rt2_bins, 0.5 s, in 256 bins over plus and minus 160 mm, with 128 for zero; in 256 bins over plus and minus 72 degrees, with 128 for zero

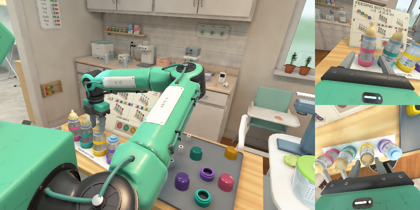R 533 -1 146, 0 0 -100, -41 -91 0, 45. L 556 188 72, 91 -40 -9, -41 -91 -1, 76. Base. Camera -109 -344 585, 90 13 -42, 17 -98 6

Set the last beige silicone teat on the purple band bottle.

0 111 90 171 128 128 129 151 128 128 128 128 128 128 79 128 128 128
